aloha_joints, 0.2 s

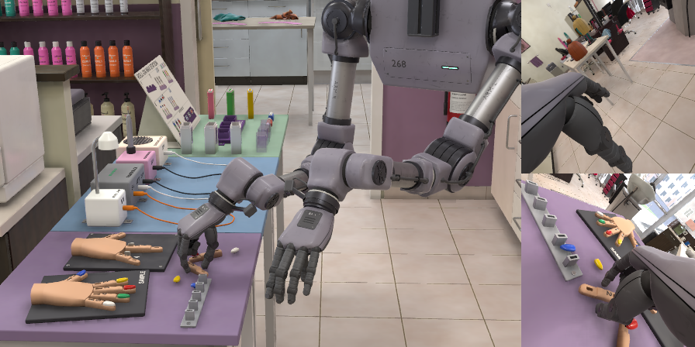R joints 1 3 95 -22 -62 34, 488 -359 17, 4 -10 -99, 87 -49 8, 16, tips 15 25 124, 22 68 126, 5 43 74, -11 40 66, -27 38 59. L joints 33 -17 73 159 63 -168, 675 17 139, 14 -4 -99, -99 -11 -14, 96, tips 15 12 123, 26 -105 124, 5 -106 125, -16 -106 122, -40 -102 103. Torso joints 498. Base. Camera 1730 704 739, -78 -55 -30, -57 82 -2
[0.575, -0.291, 1.282, 2.781, 1.092, -2.925, 1.00, 0.015, 0.012, 0.123, 0.026, -0.105, 0.124, 0.005, -0.106, 0.125, -0.016, -0.106, 0.122, -0.040, -0.102, 0.103, 0.013, 0.061, 1.653, -0.385, -1.073, 0.594, 0.16, 0.015, 0.025, 0.124, 0.022, 0.068, 0.126, 0.005, 0.043, 0.074, -0.011, 0.040, 0.066, -0.027, 0.038, 0.059, 0.498, 0.000, 0.000, 0.000]

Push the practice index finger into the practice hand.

[0.575, -0.291, 1.282, 2.781, 1.092, -2.925, 1.00, 0.015, 0.012, 0.123, 0.026, -0.105, 0.124, 0.005, -0.106, 0.125, -0.016, -0.106, 0.122, -0.040, -0.102, 0.103, 0.012, 0.060, 1.652, -0.385, -1.072, 0.594, 0.10, 0.015, 0.030, 0.124, 0.021, 0.062, 0.126, 0.005, 0.043, 0.073, -0.011, 0.040, 0.066, -0.027, 0.038, 0.059, 0.498, 0.000, 0.000, 0.000]
